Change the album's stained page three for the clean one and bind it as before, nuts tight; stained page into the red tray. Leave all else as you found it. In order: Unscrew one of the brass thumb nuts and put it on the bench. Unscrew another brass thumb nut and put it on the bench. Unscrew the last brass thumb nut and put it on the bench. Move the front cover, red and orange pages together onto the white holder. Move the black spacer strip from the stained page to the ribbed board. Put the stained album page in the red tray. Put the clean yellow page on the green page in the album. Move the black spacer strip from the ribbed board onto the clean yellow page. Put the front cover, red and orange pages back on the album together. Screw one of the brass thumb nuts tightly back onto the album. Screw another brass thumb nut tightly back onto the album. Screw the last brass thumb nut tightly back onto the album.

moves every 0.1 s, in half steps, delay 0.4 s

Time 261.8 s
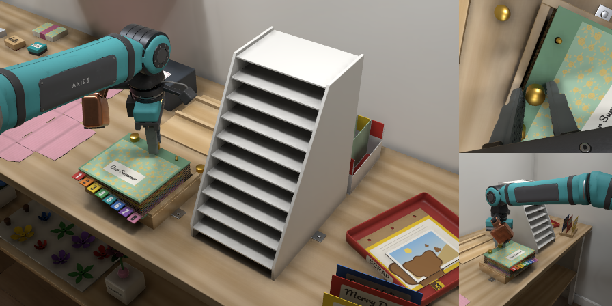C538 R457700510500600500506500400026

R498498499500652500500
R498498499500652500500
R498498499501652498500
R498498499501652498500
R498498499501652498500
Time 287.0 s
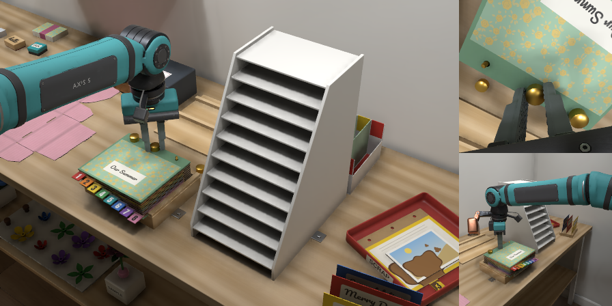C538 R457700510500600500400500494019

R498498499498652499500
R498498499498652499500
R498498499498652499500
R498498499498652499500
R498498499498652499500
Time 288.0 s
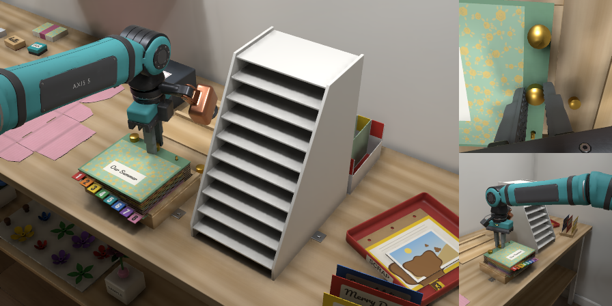C538 R457700510500600500544500590019

R498498499500644500500
R498498499500606500500
hold
hold
R498498499500506500500
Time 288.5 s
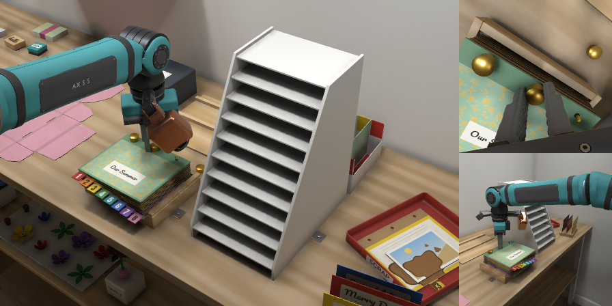C538 R457700510500600500600500497019

hold
hold
hold
R498498499500454500510
R498498499500406500507
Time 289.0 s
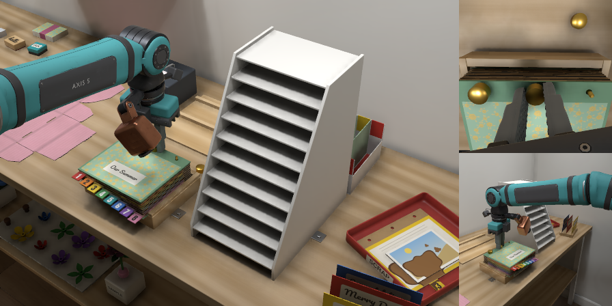C538 R457700510500600500592500462019

R498498499500366500500
R498496499500352500500
R499496497500350500500
R499496497500348500500
R499498497500348500500
R498498499501348498500
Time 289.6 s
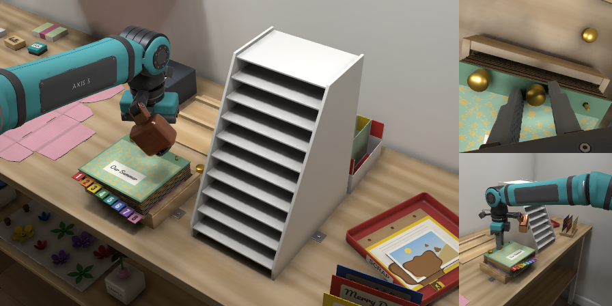C538 R457700510500600500600500498029

R498498499503348499500
R498498499502348501500
R499496497500348500500
R498496499500348500500
R498496499500348500500
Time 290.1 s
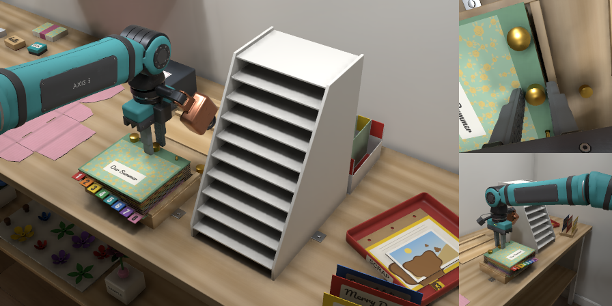C538 R457700510500600500543500590026

R498496499502348501500
R499498497502348501500
R499498497502348501500
R499498497500348500500
R498498499500348500500
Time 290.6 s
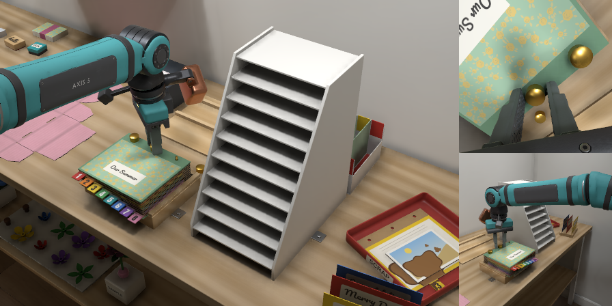C538 R457700510500600499444501583026

R498498499500348500500
R498498499500348500500
R498496499499348502500
R498496499499348502500
R498496499499348502500
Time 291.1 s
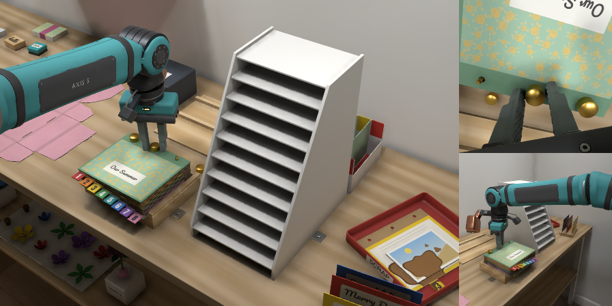C538 R457700510501600500400501493026

R501498498500348500500
R499498497500348500500
R499498497500348500500
R498498499500350500500
R498496499500364500500
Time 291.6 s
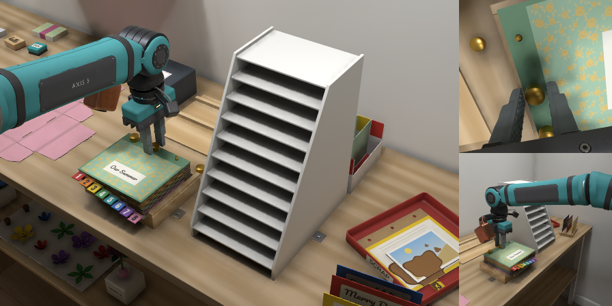C538 R457700510500600500456500410026

R498496499500442500500
R498496499500532500474
R498498499498606499500
R498498499500640500500
R498498499500650500500
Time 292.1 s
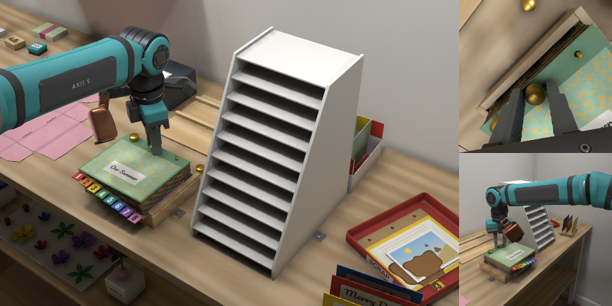C538 R457700510500600500553500415026

R498498499500652500500
R499498497500652500500
R499498497500652500500
R499498497500652500500
R499498497500652500500
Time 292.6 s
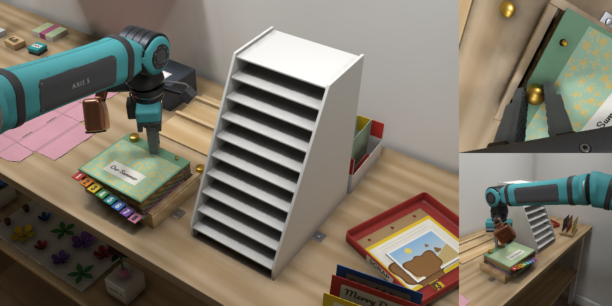C538 R457700510500600500496500400020

R499498497500652500500
R499498497500652500500
R499498497500652500500
R499498497500652500500
R499498497500652500500
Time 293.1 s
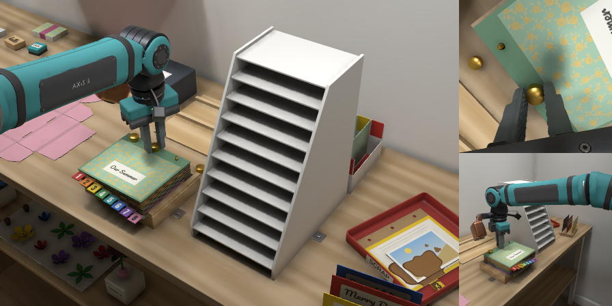C538 R457700510500600500407500463020

R496498498500652500500
R496498498500652500500
R496498498500652500500
R498498499500652500500
R498498499500652500500
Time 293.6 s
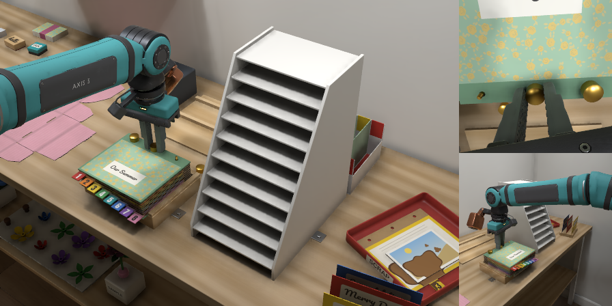C538 R457700510500600500415500553020

R498498499500652500500
R498498499500652500500
R498498499500652500500
R498498499500652500500
R498498499500652500500
